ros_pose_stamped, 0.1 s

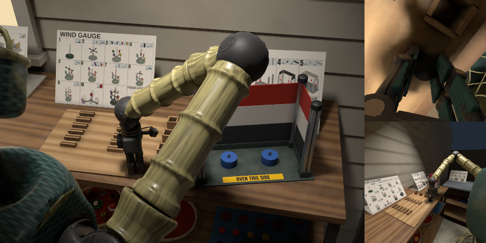R 562 50 29, 0 0 -100, -87 -50 0, 29. Base. Camera -322 -611 1040, 70 38 -61, 45 -89 -3
pose: {position: {x: 0.5623, y: 0.0504, z: 0.0290}, orientation: {x: -0.866, y: 0.501, z: 0.001, w: 0.001}}
gripper: {position: 0.0292}
base: {forward: 0.0000, left: 0.0000, turn_left: 0.000}

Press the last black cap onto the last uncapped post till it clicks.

pose: {position: {x: 0.5622, y: 0.0503, z: 0.0288}, orientation: {x: -0.866, y: 0.501, z: 0.001, w: 0.001}}
gripper: {position: 0.0199}
base: {forward: 0.0001, left: 0.0000, turn_left: 0.000}
